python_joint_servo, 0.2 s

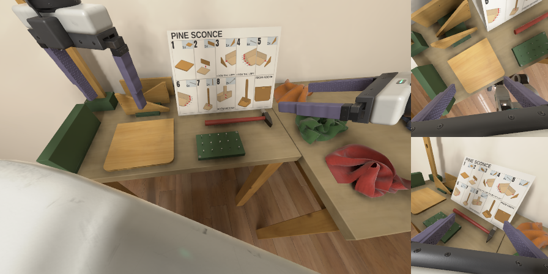R joints 71 63 -57 120 -88 48 -3, 509 -105 198, 48 72 -50, 83 -56 0, 128. L joints 118 71 -83 118 115 -114 59, 333 326 209, 0 0 -100, 11 -99 0, 128. Torso joints 294. Base. Head 19 52. Camera 141 25 416, 58 21 -79, 33 -94 0
right.servo_j([1.232, 1.101, -0.996, 2.088, -1.532, 0.833, -0.048])
right.gripper.move(0.128)
left.servo_j([2.061, 1.242, -1.454, 2.052, 2.006, -1.998, 1.024])
left.gripper.move(0.128)
torso.move(0.294)
base.move(0.000, 0.000, 0.000)
head.move(0.339, 0.906)

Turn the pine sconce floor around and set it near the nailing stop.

head.move(0.348, 0.908)
